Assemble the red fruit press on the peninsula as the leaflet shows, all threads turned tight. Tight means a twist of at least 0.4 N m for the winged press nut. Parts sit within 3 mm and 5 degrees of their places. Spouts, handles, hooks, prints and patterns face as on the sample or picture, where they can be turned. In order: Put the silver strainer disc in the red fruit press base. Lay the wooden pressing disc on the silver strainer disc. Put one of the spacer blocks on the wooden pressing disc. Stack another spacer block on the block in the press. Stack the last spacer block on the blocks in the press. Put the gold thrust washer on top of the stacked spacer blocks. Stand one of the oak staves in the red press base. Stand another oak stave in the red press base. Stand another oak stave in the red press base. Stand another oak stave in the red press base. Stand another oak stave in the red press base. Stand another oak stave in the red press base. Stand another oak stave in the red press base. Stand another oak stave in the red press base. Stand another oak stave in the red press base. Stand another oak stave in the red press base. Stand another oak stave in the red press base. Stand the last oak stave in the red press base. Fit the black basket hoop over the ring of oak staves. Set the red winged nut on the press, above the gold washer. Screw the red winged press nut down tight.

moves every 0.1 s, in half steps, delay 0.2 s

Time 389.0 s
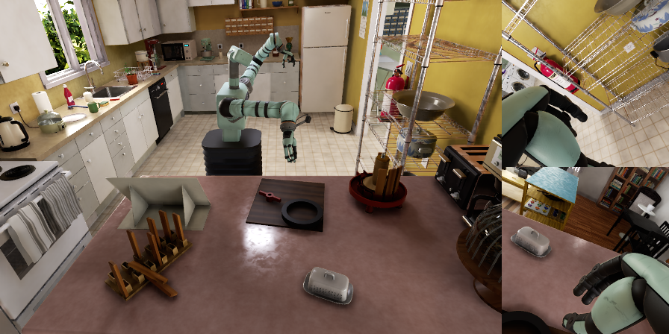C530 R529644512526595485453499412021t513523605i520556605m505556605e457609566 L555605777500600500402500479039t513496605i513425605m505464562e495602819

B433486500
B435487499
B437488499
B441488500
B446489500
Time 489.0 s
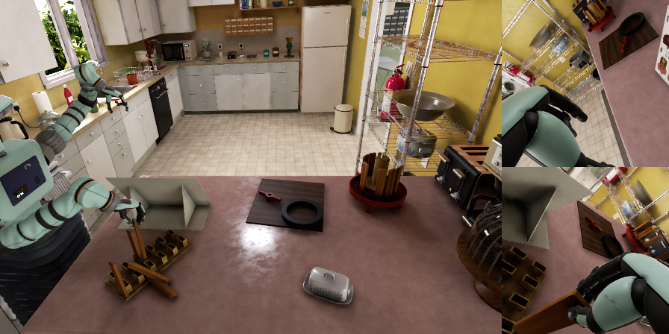C530 R395651431501600500581499559006t513531604i519550605m505549605e312636398 L341605580500600500402500480039t513496605i513425605m505464562e282603625

R465424434499534501500
R465424434499534501500
R463424433500532500500
R463424433500532500500
R465426431500532500500t500515494i499493497m500492496
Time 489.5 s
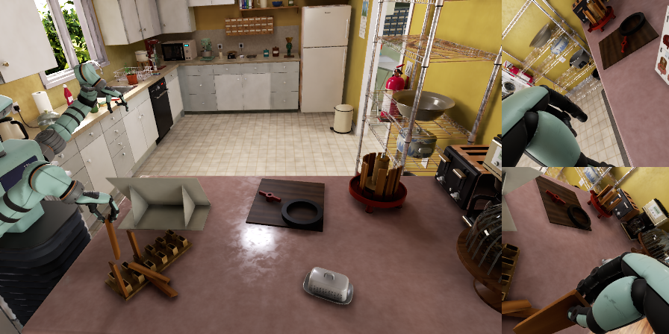C530 R386631412500600500595500530006t513531604i519550605m505548605e303624389 L341605580500600500402500480039t513496605i513425605m505464562e282603625

R465426434500530500500
R466430438500528500500t500514495
R473444451499524501500
R482460467499516501500t501515494
R489478483499508499500
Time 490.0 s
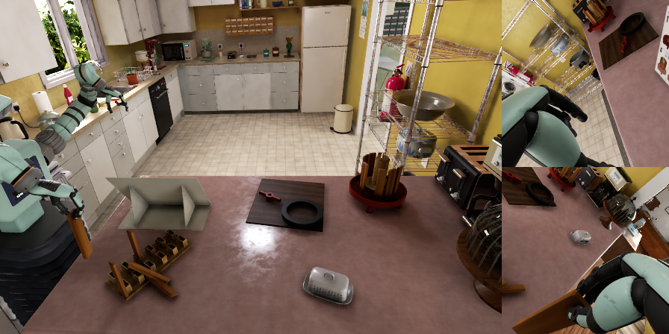C530 R377612394500600500600500502006t512531604i519550605m505548605e297612387 L341605580500600500402500480039t513496605i513425605m505464562e282603625

hold
hold
Rt501516494
hold
hold
